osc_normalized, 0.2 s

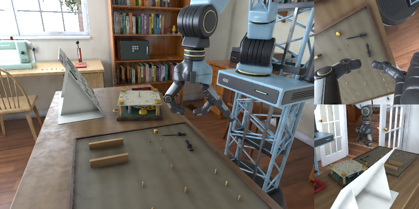R 553 184 124, 0 -1 -100, -81 58 0, 23, tips 0 -25 157, 30 122 159, 0 22 160, -30 125 157. Base. Camera 912 663 396, -42 -83 -38, -89 45 2

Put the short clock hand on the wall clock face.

[-0.011, 0.067, -0.230, 0.000, 0.000, 0.262, 0.68, 0.000, 0.000, 0.000, 0.000, 0.007, -0.008, 0.000, 0.000, 0.000, 0.000, -0.009, -0.001, 0.000, 0.000, 0.000]
